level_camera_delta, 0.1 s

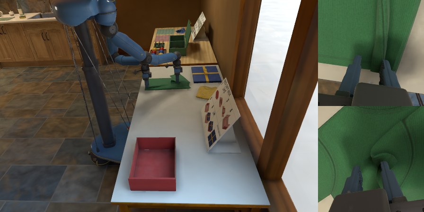R 105 944 1774, 2 100 0, -5 0 -100, 34. L -161 946 1714, 0 100 0, -5 0 -100, 34. Base. Camera 974, -3 56 83, 100 6 0

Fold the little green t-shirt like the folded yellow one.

R502499511500500497500 L501499513500500500500 B500500500
